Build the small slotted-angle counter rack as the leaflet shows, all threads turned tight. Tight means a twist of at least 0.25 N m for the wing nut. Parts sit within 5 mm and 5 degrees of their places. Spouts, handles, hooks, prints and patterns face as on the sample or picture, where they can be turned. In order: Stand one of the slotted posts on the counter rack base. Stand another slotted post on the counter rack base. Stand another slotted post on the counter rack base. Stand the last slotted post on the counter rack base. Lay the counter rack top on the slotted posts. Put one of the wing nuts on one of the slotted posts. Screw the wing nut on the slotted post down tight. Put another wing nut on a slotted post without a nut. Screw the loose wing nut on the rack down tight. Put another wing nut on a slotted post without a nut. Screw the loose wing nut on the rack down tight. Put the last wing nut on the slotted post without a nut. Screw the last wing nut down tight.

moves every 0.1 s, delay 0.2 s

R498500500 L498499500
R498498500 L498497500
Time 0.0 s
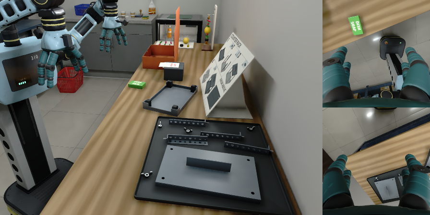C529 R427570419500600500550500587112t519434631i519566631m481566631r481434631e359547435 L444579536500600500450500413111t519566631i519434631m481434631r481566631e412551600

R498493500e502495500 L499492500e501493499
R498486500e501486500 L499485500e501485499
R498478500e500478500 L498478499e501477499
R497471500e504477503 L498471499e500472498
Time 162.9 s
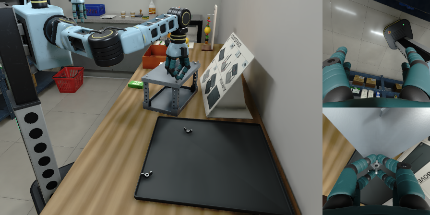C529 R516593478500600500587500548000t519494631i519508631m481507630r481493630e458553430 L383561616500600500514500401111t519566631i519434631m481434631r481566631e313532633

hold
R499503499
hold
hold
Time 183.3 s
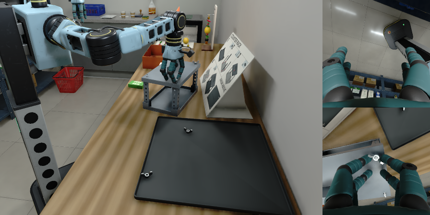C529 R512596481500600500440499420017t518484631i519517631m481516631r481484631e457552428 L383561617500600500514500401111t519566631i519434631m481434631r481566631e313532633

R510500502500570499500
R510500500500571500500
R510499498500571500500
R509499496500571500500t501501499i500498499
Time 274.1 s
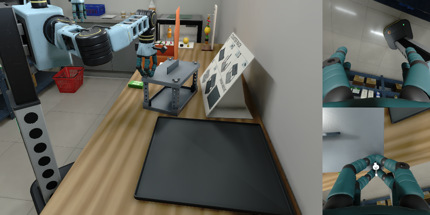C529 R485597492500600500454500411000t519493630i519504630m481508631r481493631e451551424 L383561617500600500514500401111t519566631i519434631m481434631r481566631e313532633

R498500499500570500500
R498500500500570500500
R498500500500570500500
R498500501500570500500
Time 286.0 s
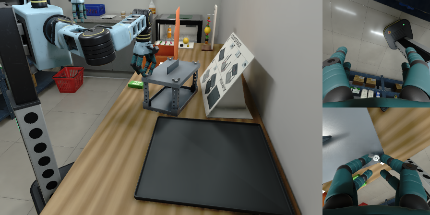C529 R482597496500600500426500433017t519483631i519516631m481516631r481484631e454551426 L383561617500600500514500401111t519566631i519434631m481434631r481566631e313532633

R510500498500571499500
R509499496500571500500
R509499494500570500500
R507499492500570500500i500499500
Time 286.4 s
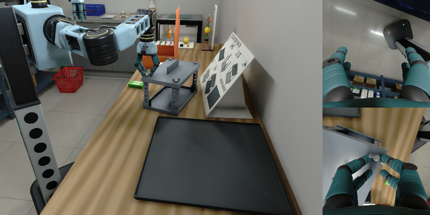C529 R485597497500600499400500510017t518484631i519517631m481516631r481484631e455551427 L383561617500600500514500401111t519566631i519434631m481434631r481566631e313532633

R506499491500570499500
R504499490500570499500t500501499
R502500489500570499500i500498500
R500500490500558500500
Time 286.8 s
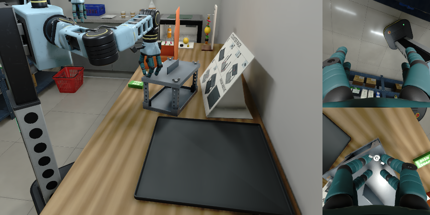C529 R489597494500600500448500586017t518484631i519517631m481516631r481484631e455551427 L383561617500600500514500401111t519566631i519434631m481434631r481566631e313532633

R500499494500536500500e497501496
R500499497e500502499
Ri500498499e501502500
Rt500500501
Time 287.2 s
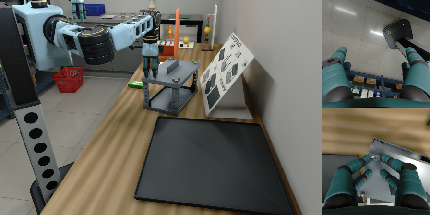C529 R489597491500600500515500599016t518484631i519517632m481516631r481484631e453550425 L382561617500600500514500401111t519566631i519434631m481434631r481566631e313532633

hold
hold
R499497503500477500500
R499495507500454500500
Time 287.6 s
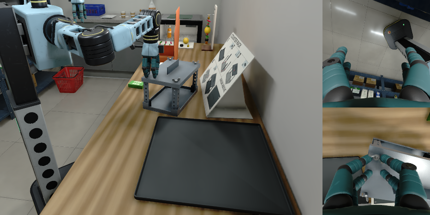C529 R489597491500600499518501598015t518484631i519516631m481516631r481484631e453551425 L383561617500600500514500401111t519566631i519434631m481434631r481566631e313532633

R497492510500437500500
R495491510500431500500i500501500
R493490509500430500500
R492490508500430500500
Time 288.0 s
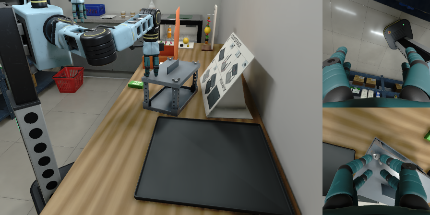C529 R489595493500600499478501597014t518484631i519515631m481516631r481484631e454551426 L383561616500600500514500401111t519566631i519434631m481434631r481566631e313532633

R490492506500430500500
R489494505500429500500
R488497502500429501500
R488499500500429501500
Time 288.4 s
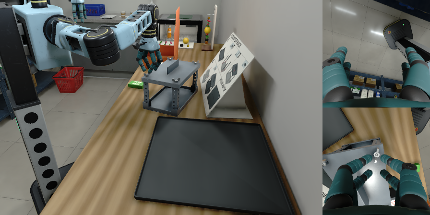C529 R487592496500600500419501559015t518484631i519516631m481516631r481484631e456551428 L383561617500600500514500401111t519566631i519434631m481434631r481566631e313532633

R488500497500430500500
R488499495500430500500
R490499493500430500500
R491499491500430500500e491500493 Le500499500
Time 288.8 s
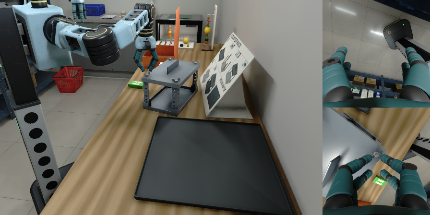C529 R483592496500600500405500469016t518484631i519516631m481516631r481484631e455551427 L383561617500600500514500401111t519566631i519434631m481434631r481566631e313532633

R493501490500429500500
R495502489500429500500
R498508489500429500500
R500512490500437500500
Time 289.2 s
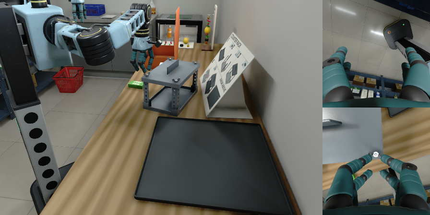C529 R481591494500600500449500414016t518484631i519516631m481516631r481484631e452550424 L383561617500600500514500401111t519566631i519434631m481434631r481566631e313532633

R499513496500476500500
R499511503500520500500
R499507508500553500500
R501503510500566500500
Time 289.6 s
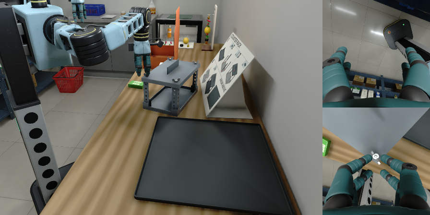C529 R480594491500600500524500403016t518484631i519516631m481516631r481484631e448550422 L383561617500600500514500401111t519566631i519434631m481434631r481566631e313532633

R502500510500570500500
R504499509500570500500
R506500507500571500500t500500499
R508500506500571499500
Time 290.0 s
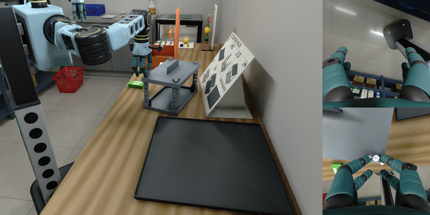C529 R480597494500600500459500409016t518484632i519516631m481516631r481484631e451550424 L383561617500600500514500401111t519566631i519434631m481434631r481566631e313532633

R510500504500571499500
R510499502500570499500
R511499499500570500500t501500500
R510499497500571500500i500499500
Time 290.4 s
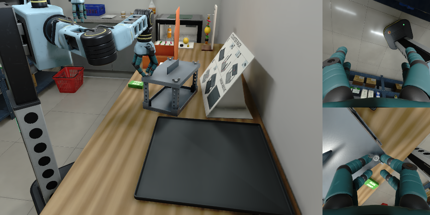C529 R483597497500600500405500468016t518484631i519516631m481516631r481484631e454551426 L383561617500600500514500401111t519566631i519434631m481434631r481566631e313532633

R509500495500571500500
R508499493500571499500
R507499491500570499500
R505499490500570499500i500498500
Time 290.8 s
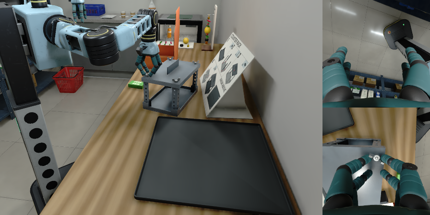C529 R487597496500600500408500539017t519484631i519517631m481516631r481484631e455551427 L383561617500600500514500401111t519566631i519434631m481434631r481566631e313532633

R503500489500570500500
R501500489500567500500e494500494
R500499492500548500500e496501496
Re498501498
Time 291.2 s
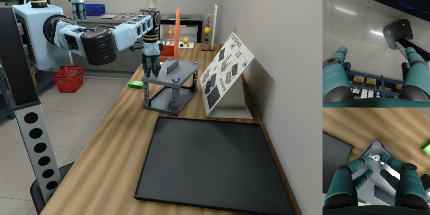C529 R489597493500600500467501594017t519484631i519517631m481516631r481484631e454551426 L383561617500600500514500401111t519566631i519434631m481434631r481566631e313532633

R499499498500509500500
R499500499i500498499
hold
hold
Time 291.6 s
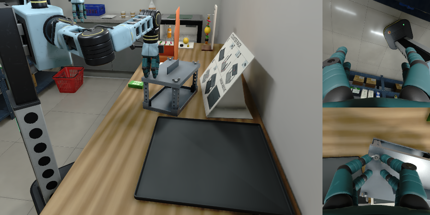C529 R489597491500600500518500598017t519484631i519517632m481516631r481484631e453551425 L383561617500600500514500401111t519566631i519434631m481434631r481566631e313532633

R499497503500477500500t499500500i500498499
R499495507500454500500
R498492510500436500500
R496491510500431500500i500500501
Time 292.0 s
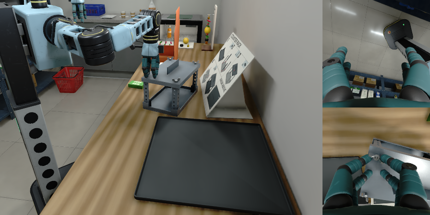C529 R489596491500600500514501599016t519484631i519516631m481516631r481484631e453551425 L383561617500600500514500401111t519566631i519434631m481434631r481566631e313532633

R493490510500430500500i500501500
R491490508500430500500
R490492506500429500500i500501500
R489494504500429500500
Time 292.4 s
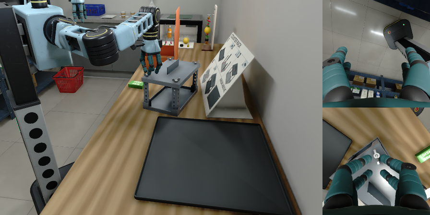C529 R489594494500600499449500586015t518484631i519515631m481516631r481484631e455551427 L383561617500600500514500401111t519566631i519434631m481434631r481566631e313532633

R488497502500429500500
R488498500500430500500
R488499497500430501500
R489499495500430501500
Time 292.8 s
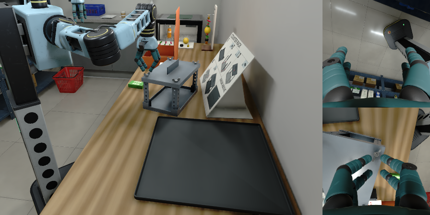C529 R485592497500600500401501510016t518484631i519516631m481516631r481484631e456551428 L383561617500600500514500401111t519566631i519434631m481434631r481566631e313532633

R490499493500430500500
R491500492500429500500e492499492
R493501490500429500500e492500493
R495502489500429500500e491502492
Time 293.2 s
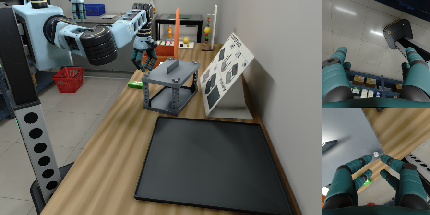C529 R482591495500600500425500434016t518484631i519516631m481516631r481484631e454550426 L383561617500600500514500401111t519566631i519434631m481434631r481566631e313532633

R498507488500430500500
R499513489500437500500
R499514496500475500500
R499511503500520500500
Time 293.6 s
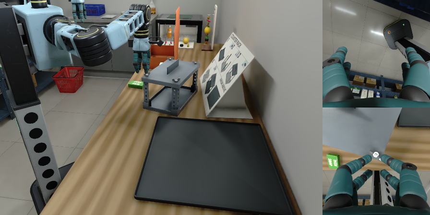C529 R480592492500600500498500400016t518484631i519516631m481516631r481484631e450550423 L383561617500600500514500401111t519566631i519434631m481434631r481566631e313532633

R499506508500553500500
R501503510500566500500
R502501510500570500500
R504500510500570499500t501500500
